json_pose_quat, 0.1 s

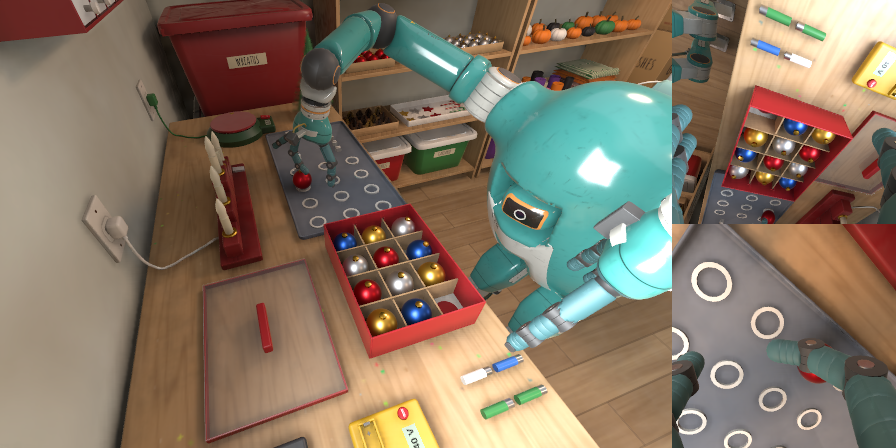R 541 -270 113, 18 -12 -98, 67 -72 21, 102, tips 0 -69 146, 12 -3 137, -12 103 128. L 370 252 221, 9 -25 -96, 95 33 1, 126, tips 0 75 145, 12 -74 147, -12 -74 147. Base. Camera 655 364 534, -20 -70 -69, -95 30 -4
{"right": {"position": [0.541, -0.270, 0.113], "rotation": [0.091, 0.924, 0.366, 0.060], "gripper": 0.102, "thumb": [0.000, -0.069, 0.146], "index": [0.012, -0.003, 0.137], "middle": [-0.012, 0.103, 0.128]}, "left": {"position": [0.370, 0.252, 0.221], "rotation": [0.110, 0.575, 0.807, -0.074], "gripper": 0.126, "thumb": [0.000, 0.075, 0.145], "index": [0.012, -0.074, 0.147], "middle": [-0.012, -0.074, 0.147]}, "base": [0.000, 0.000, 0.000]}

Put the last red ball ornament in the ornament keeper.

{"right": {"position": [0.551, -0.323, 0.112], "rotation": [0.103, 0.919, 0.377, 0.062], "index": [0.012, -0.004, 0.137], "middle": [-0.012, 0.104, 0.128]}, "left": {"position": [0.370, 0.251, 0.221], "rotation": [0.109, 0.576, 0.807, -0.074]}}
